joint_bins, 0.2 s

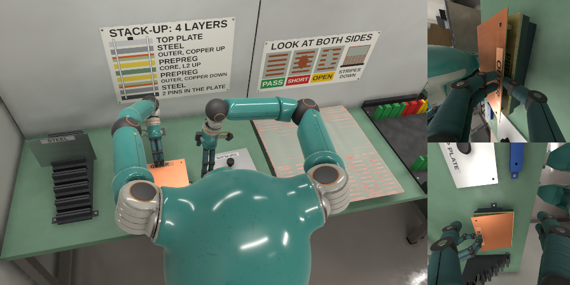R joints 87 31 -63 112 85 -89 -88, 342 50 185, -1 18 -98, -100 -8 -1, 126, tips 0 -75 146, 12 74 147, -12 74 147. L joints 87 31 -108 36 -42 112 22, 422 212 80, -80 -9 -59, 59 4 -81, 5, tips 0 13 146, 12 -9 145, -12 -9 146. Torso joints 478. Base. Camera -394 135 1115, 65 -11 -75, -13 -99 3

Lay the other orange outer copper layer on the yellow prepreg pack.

128 128 128 128 128 128 128 255 128 128 128 128 128 128 128 128 128 130 131 129 131 126 123 127 28 128 130 127 128 127 129 128 126 128 128 128 128 128
